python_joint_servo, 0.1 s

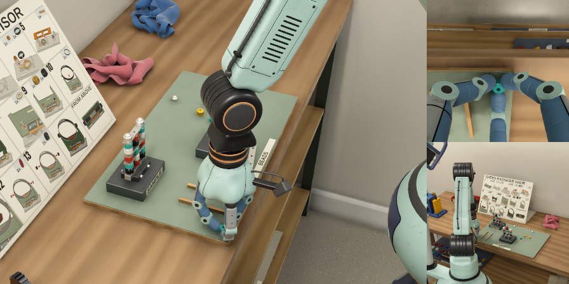R joints -31 26 121 -8 27 -22, 336 215 26, -1 0 -100, 50 87 -1, 9, tips 0 -12 146, 12 6 146, -12 7 146. Torso joints 288. Base. Camera 112 955 815, 25 -74 -62, -94 -35 4
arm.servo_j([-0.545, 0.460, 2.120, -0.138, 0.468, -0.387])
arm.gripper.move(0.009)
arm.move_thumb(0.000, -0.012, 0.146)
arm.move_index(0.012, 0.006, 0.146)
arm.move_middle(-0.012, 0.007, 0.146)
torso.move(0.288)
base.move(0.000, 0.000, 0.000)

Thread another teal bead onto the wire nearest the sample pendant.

arm.servo_j([-0.545, 0.448, 2.123, -0.137, 0.479, -0.387])
arm.gripper.move(0.000)
arm.move_thumb(0.000, -0.004, 0.142)
arm.move_index(0.001, 0.000, 0.140)
arm.move_middle(-0.002, 0.001, 0.140)
